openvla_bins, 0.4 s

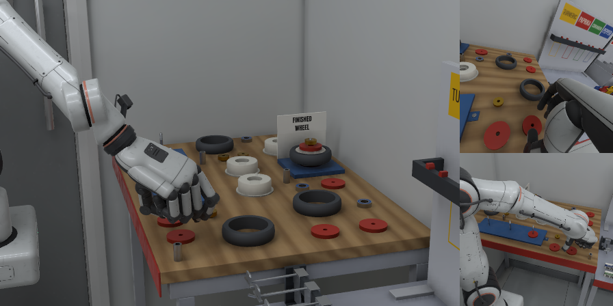R -96 129 1435, 11 84 53, 95 8 -31, 30, tips 23 30 157, 23 102 158, 9 62 105, -14 57 94, -30 56 84. Base. Camera 590, -2 -95 -30

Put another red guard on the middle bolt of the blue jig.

128 149 135 129 127 130 57 128 128 128 128 128 128 128 128 128 128 128 128 128 128 128 128 128 128
